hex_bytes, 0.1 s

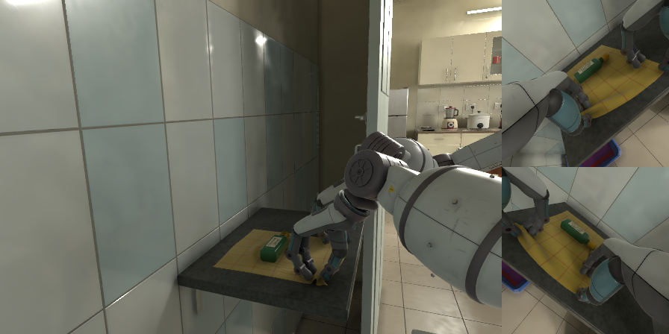R 212 335 791, 0 100 -3, -97 1 23, 34, tips 21 29 154, 34 82 155, 9 84 154. L 131 338 609, 2 100 3, 82 0 -57, 12, tips 23 -46 149, 33 -78 153, 9 -79 152. Base. Camera 356, -1 17 98, 100 4 0

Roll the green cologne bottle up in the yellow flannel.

80080D801800800800CF08008008008017EF8008008008008017F980A800800800F168007E47FD7F38147FE800812801800800800
